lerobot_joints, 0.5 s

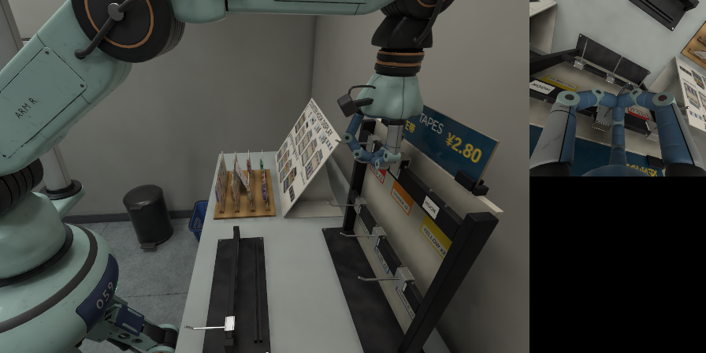R joints -1 42 44 0 88 -86, 628 7 310, -2 0 -100, 6 100 0, 0, tips 0 -10 132, 6 4 132, -5 4 132. Torso joints 287. Base. Camera 420 -374 530, 4 85 -53, 100 -6 -2
{"j1.pos": -0.6, "j2.pos": 41.9, "j3.pos": 43.7, "j4.pos": -0.1, "j5.pos": 88.3, "j6.pos": -86.0, "grip.pos": 0, "thumb_x.pos": 0.0, "thumb_y.pos": -9.7, "thumb_z.pos": 131.8, "index_x.pos": 6.2, "index_y.pos": 3.7, "index_z.pos": 132.2, "middle_x.pos": -5.4, "middle_y.pos": 4.3, "middle_z.pos": 131.9, "t1.pos": 286.9, "forward.pos": 0.0, "left.pos": 0.0, "turn_left.pos": 0.0}

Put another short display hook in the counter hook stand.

{"j1.pos": -0.7, "j2.pos": 41.2, "j3.pos": 47.1, "j4.pos": -0.1, "j5.pos": 85.5, "j6.pos": -86.0, "grip.pos": 0, "thumb_x.pos": 0.0, "thumb_y.pos": -6.7, "thumb_z.pos": 129.8, "index_x.pos": 2.0, "index_y.pos": 1.6, "index_z.pos": 129.3, "middle_x.pos": -1.6, "middle_y.pos": 1.2, "middle_z.pos": 128.9, "t1.pos": 286.9, "forward.pos": 0.0, "left.pos": 0.0, "turn_left.pos": 0.0}
